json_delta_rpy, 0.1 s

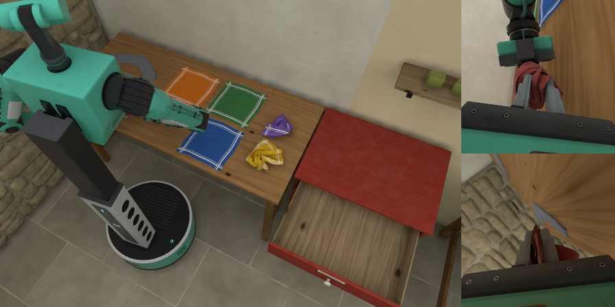R 439 118 886, 35 88 -32, -48 -13 -87, 13. L 360 123 916, 55 -77 -31, -34 14 -93, 22. Base. Camera -537 -849 2385, 48 20 -85, 34 -94 -4

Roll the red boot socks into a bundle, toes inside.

{"right": {"grip": 0.09}, "left": {"grip": 0.11}}
